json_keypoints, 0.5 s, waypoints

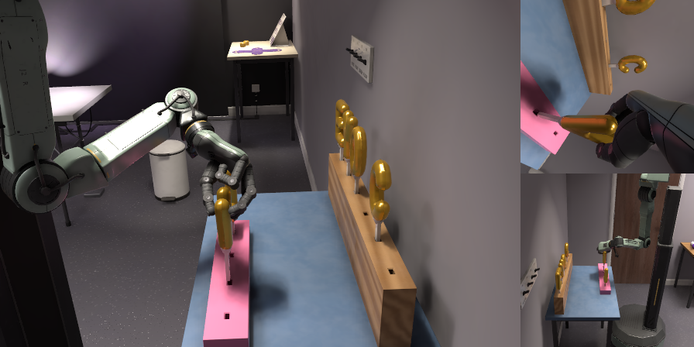R 373 98 234, 10 -78 -62, 99 16 -4, 25, tips 19 33 148, 31 78 150, 8 78 150, -14 51 67. Base. Camera 701 -693 670, -27 88 -39, 96 28 -4
{"arm": {"points": [360.9, 190.9, 309.1, 350.4, 94.2, 235.3, 395.1, 101.4, 233.4], "thumb": [19.4, 33.2, 148.2], "index": [31.2, 77.6, 149.8], "middle": [8.4, 77.8, 149.7], "ring": [-13.6, 51.2, 67.1]}, "base": [0.0, 0.0, 0.000]}

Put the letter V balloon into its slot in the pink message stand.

{"arm": {"points": [361.5, 189.9, 306.1, 358.3, 95.6, 230.3, 388.7, 100.6, 229.1], "thumb": [21.4, 56.4, 141.1], "index": [29.6, 66.6, 146.5], "middle": [7.2, 66.5, 145.5]}, "base": [0.1, 0.0, 0.000]}
